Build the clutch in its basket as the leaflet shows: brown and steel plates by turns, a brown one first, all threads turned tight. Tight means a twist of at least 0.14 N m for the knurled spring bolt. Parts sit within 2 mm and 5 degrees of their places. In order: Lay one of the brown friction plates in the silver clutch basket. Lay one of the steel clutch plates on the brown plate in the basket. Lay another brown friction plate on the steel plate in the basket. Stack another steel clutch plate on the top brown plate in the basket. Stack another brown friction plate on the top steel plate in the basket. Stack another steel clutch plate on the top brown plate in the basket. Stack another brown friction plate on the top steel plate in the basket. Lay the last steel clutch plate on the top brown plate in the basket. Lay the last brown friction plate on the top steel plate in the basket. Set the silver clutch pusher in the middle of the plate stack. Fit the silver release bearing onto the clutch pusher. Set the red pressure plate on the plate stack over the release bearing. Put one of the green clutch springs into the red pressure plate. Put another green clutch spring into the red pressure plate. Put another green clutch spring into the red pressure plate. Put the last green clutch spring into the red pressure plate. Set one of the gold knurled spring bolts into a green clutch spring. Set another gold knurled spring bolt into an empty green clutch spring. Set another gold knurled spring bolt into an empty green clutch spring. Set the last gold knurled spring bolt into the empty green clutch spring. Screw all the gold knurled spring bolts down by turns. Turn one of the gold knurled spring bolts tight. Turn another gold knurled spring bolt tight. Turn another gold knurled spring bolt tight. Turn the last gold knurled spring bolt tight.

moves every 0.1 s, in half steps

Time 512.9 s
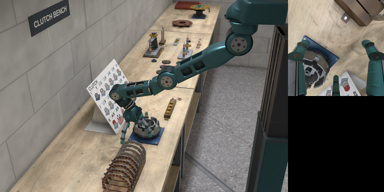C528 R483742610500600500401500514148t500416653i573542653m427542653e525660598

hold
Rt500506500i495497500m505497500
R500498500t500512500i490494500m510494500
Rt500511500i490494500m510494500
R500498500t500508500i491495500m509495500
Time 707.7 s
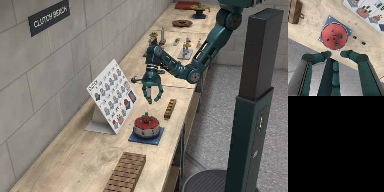C528 R507707636500600500528500596030t500477652i520512653m480511652e562689671

R500458500e502456501
R500458500e502456501
R502464501e504458500
R502476501e506470502
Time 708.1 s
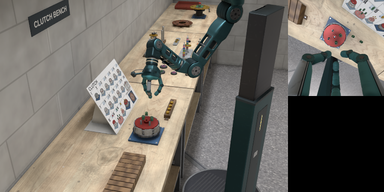C528 R507699636500600500527500596030t500477652i520512653m480511652e562680671

R500490500
hold
hold
hold
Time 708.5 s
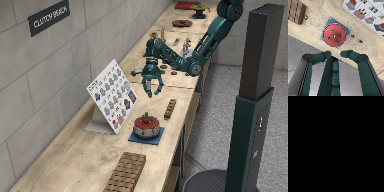C528 R507698636500600500528500596030t500477652i520512653m480511652e563678671

hold
R499516516500498500500
R494536534500494500500
R490560556499490497500
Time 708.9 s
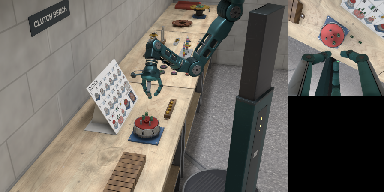C528 R506702639500600500526500597030t500477652i520512653m480511652e564680673

R487572568499488497500
R489582576499488497500
R489582576501486498500
R489584576501486498500
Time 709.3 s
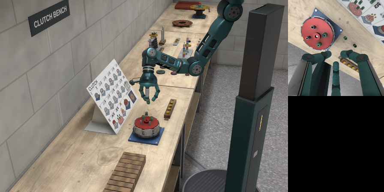C528 R504720656503600500516499599030t500477652i520512653m480511652e567682681

R489582576500488500500
R491584577500488500500
R491582577499488502500
R490580575501488503500
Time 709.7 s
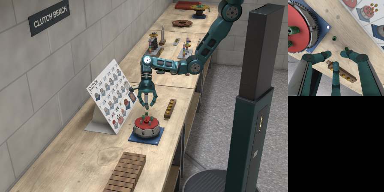C528 R502737671503600499507500600030t500477652i520512653m480511652e567683687

R491572570500490504500
R495558556501492506500
R497540538502494504500
R500520519
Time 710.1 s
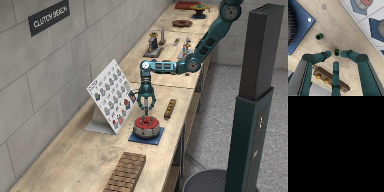C528 R500748682500600500502500600030t500477652i520512653m480511652e566682692

hold
R500498500499500502500
hold
hold
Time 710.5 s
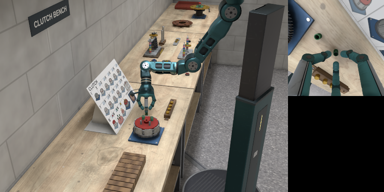C528 R500748682499600500502500600030t500477652i520512653m480511652e566682692

R500500500
hold
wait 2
R498516499t500504500i495497500m504498500
R499530497501500498500
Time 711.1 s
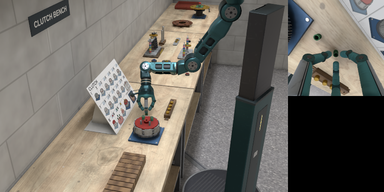C528 R500750682500600500502500600026t500479652i518510653m482511653e566682692

R501530498t500504500i495497500m504498500
R500522500t500504500i495497500m504497500
R500512500t500504500i495497500m504497500
Rt500504500i495497500m505497500
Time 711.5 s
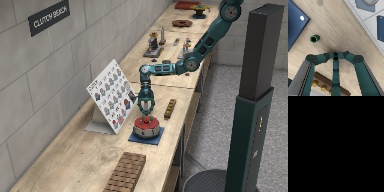C528 R500754682500600500502500600016t500483652i513507653m486508653e564681692

Rt500505500i497498500m502499500
Rt500502498i496497497m504498497
Rt500505497i491495495m508495495
Rt500508495i488493492m512493493
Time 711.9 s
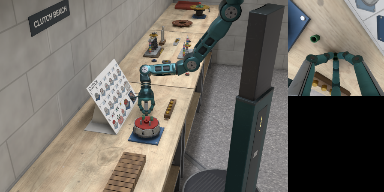C528 R500754682500600500502500600012t500484652i511506653m487507652e564681692

Rt500508496i489494493m511494494
Ri490494494
hold
Rt500505498i494496497m507495496
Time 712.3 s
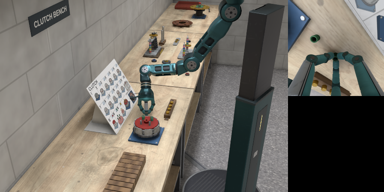C528 R500754682500600500502500600012t500485652i510506652m487507652e564681692

R500496500
R499480497
R499460490500498500500
R498446466498494499500
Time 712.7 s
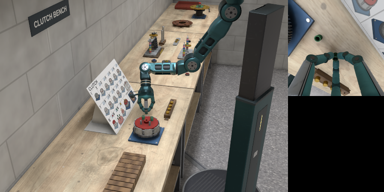C528 R500749680500600500501500600012t500485652i511506652m487507652e565681692

R499442438498490499500
R501440417499486497500
R505442411500486496500
R506444409500486496500
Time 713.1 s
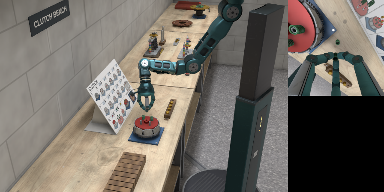C528 R501738666502600500493500600012t500485652i511506652m487507652e564681686

R507446407502488497500
R507448404503488499500
R507454404503490499500
R506460402499490502500
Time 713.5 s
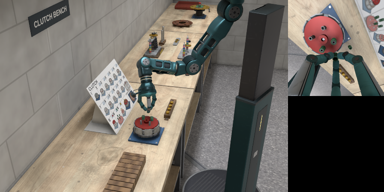C528 R502728647503600502485498599012t500485652i511506652m487507652e562679677

R505466399498488503500
R507480407496488502500
R509492420496490502500
R507512452496494502500m507495496
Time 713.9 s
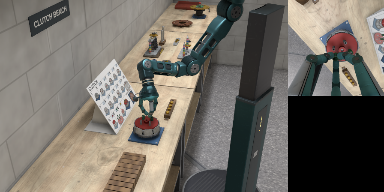C528 R504723626501600501476499597012t500484652i511506652m487507652e560676668

R503524481m507495496
R501520498m507494496
Rm507494496
Rm507494496
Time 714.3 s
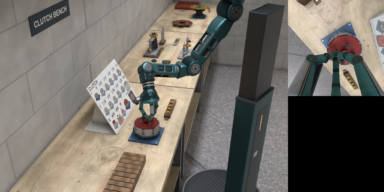C528 R504726625500600500476500597012t500484652i511506652m487507652e560676667

R500500500m507494496
Rm506494496
Rm506494496
Rm506494496
Rm506494497
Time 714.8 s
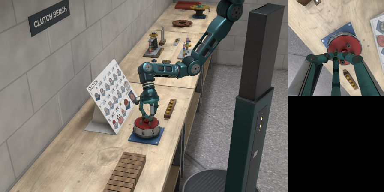C528 R504727625500600500476500597012t500485652i511506652m487507652e560676667

Rm506494497
Rm506494497
R500502500i494496497m507494496
R499506502m507494496
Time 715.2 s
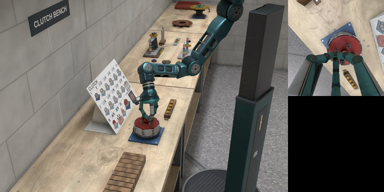C528 R504727625500600500476500597012t500485652i511506652m487507652e560676667

R496512502m507494496
R496516502m507494496
R499516502m507494496
Rm507494496
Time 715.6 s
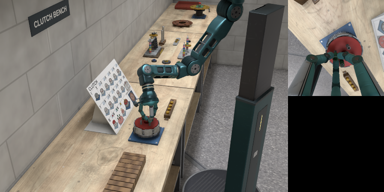C528 R504730626500600500476500597012t500485652i511506652m487507652e560676667

Rm507494496
Rm507494496
Rm507494496
Rm507494496
Ri494496497m507493496
Rm507493496
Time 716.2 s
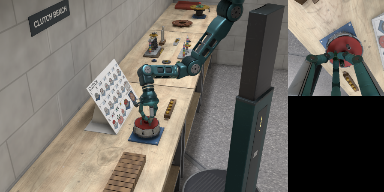C528 R504730626500600500476500597012t500485652i511506652m487507652e560676668

Rm507493496
R500502500t500506497m507493496
R500510500i493496496m507493496
R500518500m507493495
R500520500i493495496m507493495
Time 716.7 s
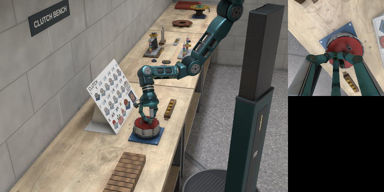C528 R504732626500600500476500597012t500485652i511506652m487507652e560676668

R500518500m508493495
Rt500507497i493495496m508493495
Ri493495496m508492496
Ri492495496m508492495
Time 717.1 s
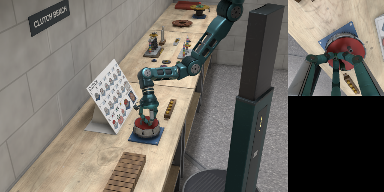C528 R504734626500600500476500597012t500485652i511506652m487507652e560676668

Rm508492495
Rm508492495
Ri492495495m509492494
Rt500506497i494496496m507494496
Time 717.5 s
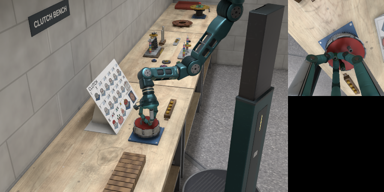C528 R504734626500600500476500597012t500485652i511506652m487507652e560676668

Rt500502499i498499499m502498499
R500498500t500499500i501500500m499500500
R500496500t500499500i501501500m499501500
R500492500t500498500i502501500m499501500
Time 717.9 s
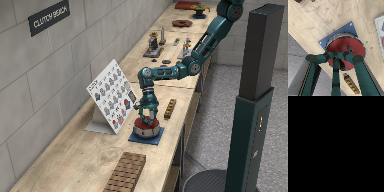C528 R504734626500600500476500597015t500483652i512507653m486508653e560676668

R503478507500504500500t500498500i502501500m498501500
R504464519501510498500t500494500i506503500m495503500
R504466545499522497500i507504500m495503500
R502478568499532497500
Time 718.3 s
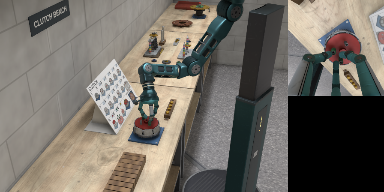C528 R504728629501600500483500599025t500478652i517510652m482510652e562678670

R497496586498538499500
R489508591500540500500
R484520592500540500500
R479528589500538500500
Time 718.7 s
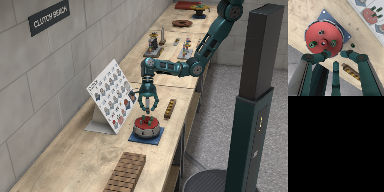C528 R502729647501600499511501599030t500477652i520512652m480511653e567682679

R478540583502538501500
R477550573503540502500
R479560555503538502500
R479564536502536501500
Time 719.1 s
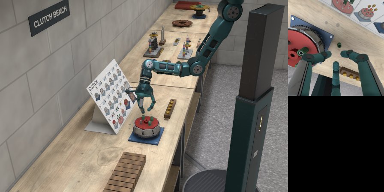C528 R498737661500600499535501594030t500477652i520512652m480511653e570684684

R483560515502528501500
R489546502502520501500
R495526497
hold
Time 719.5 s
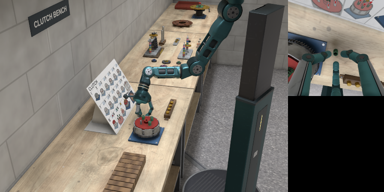C528 R495748664501600500551500586030t500477652i520512652m480511653e569684684

hold
hold
R501500498500500500500
hold
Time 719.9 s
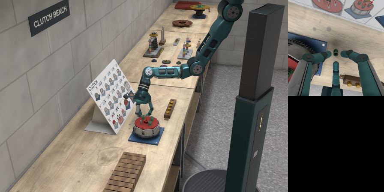C528 R495748664500600500551500586030t500477652i520512652m480511653e569684684

hold
hold
R500514500t500504501i496497500m504497500
R498528499
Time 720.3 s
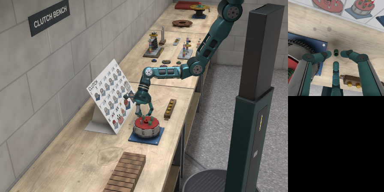C528 R495749664500600500551500586028t500478652i519511653m481511653e569684684

R498530499t500505500i495497500m505497500
R498520499t500506500i495497500m505497500
R500510500t500506500i495497500m505497500
Rt500505500i495497500m505497500
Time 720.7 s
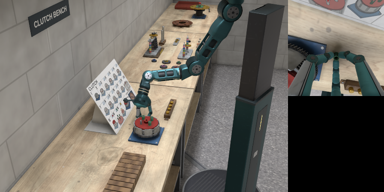C528 R495754664500600500551500586015t500485653i514508653m487508653e568683684

Rt500501499i498499499m502499499
Rt500504498i494497497m506497497
Rt500507496i490494494m510494494
Rt500509496i488493493m512493493
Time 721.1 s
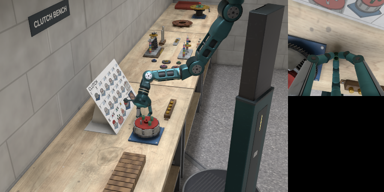C528 R495754664500600500551500586013t500486652i513508653m487507653e568683684

hold
hold
R498476499
R496450495500502500500
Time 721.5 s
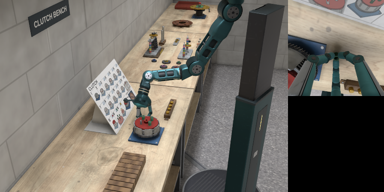C528 R495753664500600500551500586012t500487652i513507652m488507653e568683684

R488426478501508503500
R480414457501516503500
R474410436502520504500
R477416421505520503500
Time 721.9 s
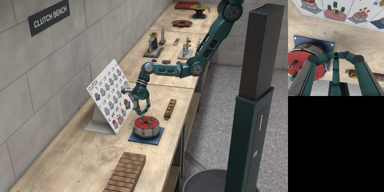C528 R491736656498600501559501581012t500487652i513507652m488507653e568683681

R490432408503520502500
R503446400500518500500
R514462400498516496500
R515476410496514495500
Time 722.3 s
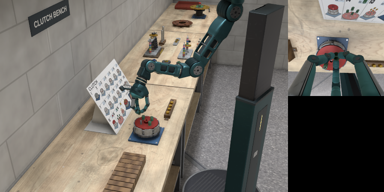C528 R490725639498600502568500574012t500487652i513507652m488507653e565679671

R513502442495510497500
R506522473
R503522495
hold
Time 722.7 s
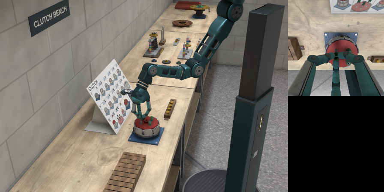C528 R493726628500600500572500570012t500487652i513507652m488507653e565679667

hold
R500500500
hold
hold
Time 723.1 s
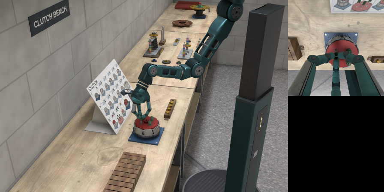C528 R493727628500600500572500570012t500487652i513507652m488507653e565679668

hold
R500506500
R501512498
R501516498
R500514500
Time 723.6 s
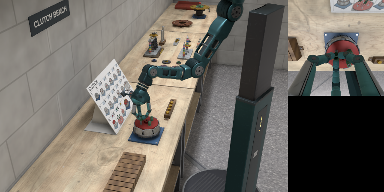C528 R493729628500600500572500570012t500487652i513507652m488507653e565679667

R500510500
hold
hold
hold
hold
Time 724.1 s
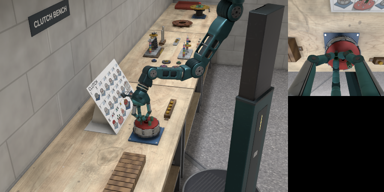C528 R493730628500600500572500570012t500487652i513507652m488507653e565679668

R500508500
R500516500
R500520500i488494493m512494493
R500514500
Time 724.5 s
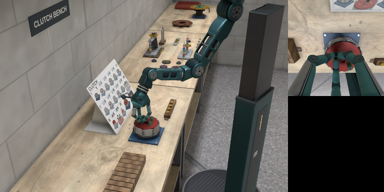C528 R493732628500600500572500570012t500487652i513507652m488507653e566679668

R500508500i488494494m512494494
Ri488494494m512494494
Ri488494494m512494494
Ri488494493m513494493
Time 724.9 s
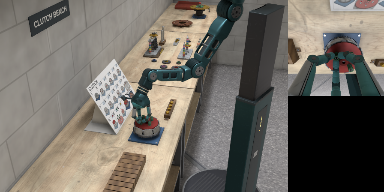C528 R493734628500600500572500570012t500487652i513507652m488507652e566679668

Ri488494493m513494493
Ri488494494m513494494
Rt500505497i491496495m510496495
Rt500502499i497499498m503499498
R500498500t500499500i501500500m499500500
R500496500t500499500m499501500
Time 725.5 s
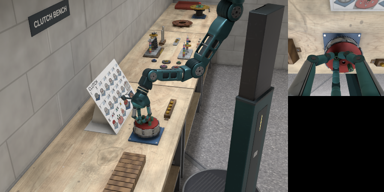C528 R493733628500600500572500570014t500486652i514508652m487508653e566679668

R501492503t500498500i501501500m499501500
R506476509t500498500i502501500m498501500
R515462521498498499500t500494500i505503500m495503500
R536468547497492498500t500492500i507504500m493504500
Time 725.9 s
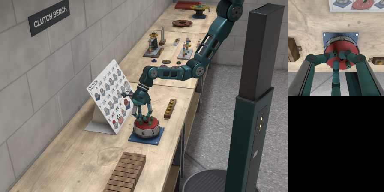C528 R494729630500600500571501570020t500482652i516509652m484509653e567680669

R560488574497488498500t500493500i505503500
R571508589498486499500
R575522591498484499500
R571534589499486497500
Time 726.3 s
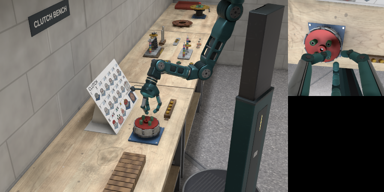C528 R507729646500600498565502576033t500476652i521512652m479512653e580688679

R568542586502486497500
R562546585504488498500
R561548587503488499500
R562546585503490499500
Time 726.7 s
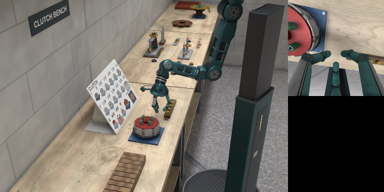C528 R520738664501600499557501582033t500475652i521512652m479512653e594692686

R561542579503490499500
R549532560502490501500
R537522543502492501500
R519510522
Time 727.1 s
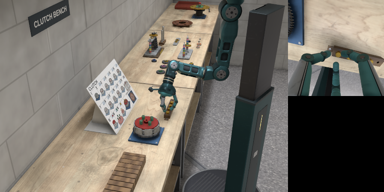C528 R530745677500600499552501586033t500475652i521512652m479512653e605694688

hold
hold
hold
hold
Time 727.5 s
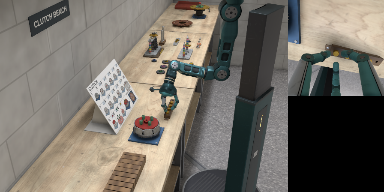C528 R531745678500600500551500586033t500475652i521512652m479512653e606694688

hold
hold
R500516500t500505500i496498500m505497500
R498532499
R500534500t500505500i496498500m505497500
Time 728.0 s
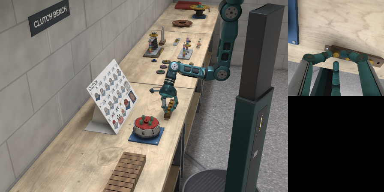C528 R531747678501600500552500586028t500478652i520511653m481511653e606694688

R500522500t500505500i496497500m505497500
R500510500t500505500i496497500m505497500
Rt500505500i496497500m505497499
Rt500501500i499499500m502499500
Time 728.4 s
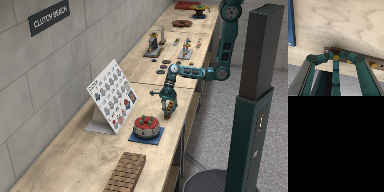C528 R531751678500600500552500586017t500484653i515509653m485508653e606694688

Rt500504498i494497497m507496497
Rt500508495i489494493m512493493
Rt500511494i486492492m515491491
hold
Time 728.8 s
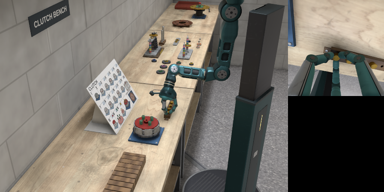C528 R531751678501600500552500586015t500485652i514508652m487508652e606694688

hold
R500484500
R498464496
R484450478498498499500
